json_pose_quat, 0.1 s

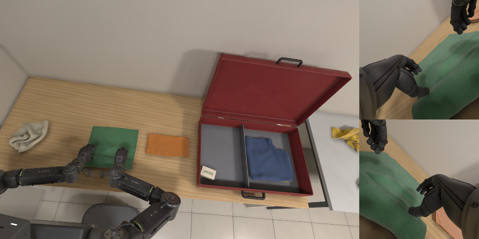R 466 -93 848, 31 3 -95, 95 8 31, 45, tips 13 10 104, 18 68 105, 3 68 105, -10 68 102, -23 69 92. L 467 67 848, 31 -4 -95, -95 9 -31, 44, tips 12 -11 104, 18 -68 105, 4 -67 105, -11 -68 102, -23 -69 92. Base. Camera 180 -328 1965, 45 -7 -89, 7 -99 12
{"right": {"position": [0.466, -0.093, 0.848], "rotation": [0.107, 0.667, 0.728, 0.117], "gripper": 0.045, "thumb": [0.013, 0.010, 0.104], "index": [0.018, 0.068, 0.105], "middle": [0.003, 0.068, 0.105], "ring": [-0.010, 0.068, 0.102], "little": [-0.023, 0.069, 0.092]}, "left": {"position": [0.467, 0.067, 0.848], "rotation": [0.102, -0.664, 0.731, -0.119], "gripper": 0.044, "thumb": [0.012, -0.011, 0.104], "index": [0.018, -0.068, 0.105], "middle": [0.004, -0.067, 0.105], "ring": [-0.011, -0.068, 0.102], "little": [-0.023, -0.069, 0.092]}, "base": [0.000, 0.000, 0.000]}

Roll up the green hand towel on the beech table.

{"right": {"position": [0.455, -0.092, 0.846], "rotation": [0.119, 0.665, 0.726, 0.128], "gripper": 0.041, "thumb": [0.013, 0.015, 0.104], "index": [0.018, 0.066, 0.105], "middle": [0.003, 0.067, 0.105], "ring": [-0.010, 0.067, 0.102]}, "left": {"position": [0.453, 0.067, 0.846], "rotation": [0.115, -0.662, 0.730, -0.129], "gripper": 0.042, "thumb": [0.012, -0.012, 0.104], "index": [0.018, -0.067, 0.105], "ring": [-0.011, -0.067, 0.102]}}
